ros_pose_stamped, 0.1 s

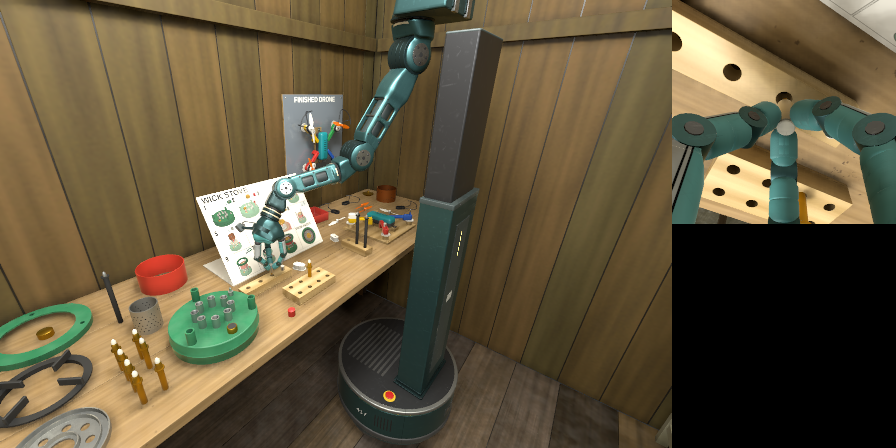R 245 467 849, 0 0 -100, 1 -100 0, 8, tips 0 -11 152, 12 7 152, -10 6 152. Base. Camera -443 964 1352, 59 -70 -40, -76 -65 1
pose: {position: {x: 0.2451, y: 0.4667, z: 0.8492}, orientation: {x: -1.000, y: -0.005, z: 0.001, w: 0.002}}
gripper: {position: 0.0077}
thumb: {thumb_x: 0.0000, thumb_y: -0.0113, thumb_z: 0.1524}
index: {index_x: 0.0118, index_y: 0.0068, index_z: 0.1524}
middle: {middle_x: -0.0100, middle_y: 0.0058, middle_z: 0.1525}
base: {forward: 0.0000, left: 0.0000, turn_left: 0.000}

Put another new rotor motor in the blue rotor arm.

pose: {position: {x: 0.2541, y: 0.4588, z: 0.8926}, orientation: {x: -1.000, y: 0.009, z: 0.000, w: 0.000}}
gripper: {position: 0.0000}
thumb: {thumb_x: 0.0000, thumb_y: -0.0065, thumb_z: 0.1499}
index: {index_x: 0.0053, index_y: 0.0031, index_z: 0.1489}
middle: {middle_x: -0.0027, middle_y: 0.0012, middle_z: 0.1487}
